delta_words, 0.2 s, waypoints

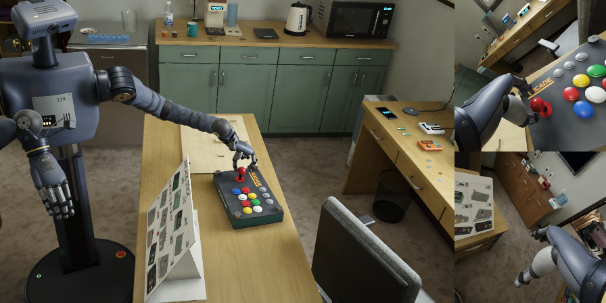R -400 778 883, 0 100 0, 63 0 -77, 96, tips 15 -12 123, 21 106 124, 4 106 125, -13 107 122, -28 104 102. L 137 1026 1424, 0 100 0, -96 0 -27, 42, tips 13 -17 124, 24 -74 126, 6 -74 125, -10 -40 66, -22 -40 59. Base. Camera 1130, 4 55 83, 100 -7 0

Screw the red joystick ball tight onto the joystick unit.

R right 1 away 1t500500500 L right 11 away 10 tipaway 0 close 15t500492499r500499499l500500500 B500500500
